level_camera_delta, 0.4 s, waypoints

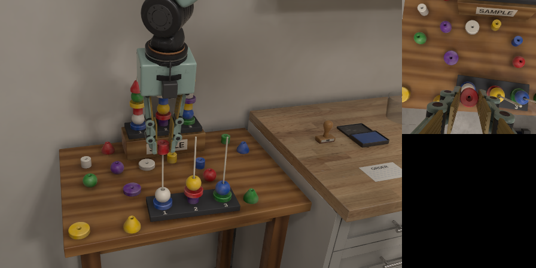R -71 501 879, -4 98 17, 97 0 24, 31. Base. Camera 720, 2 47 88, 100 -5 0

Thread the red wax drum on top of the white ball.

R500562500500500500494
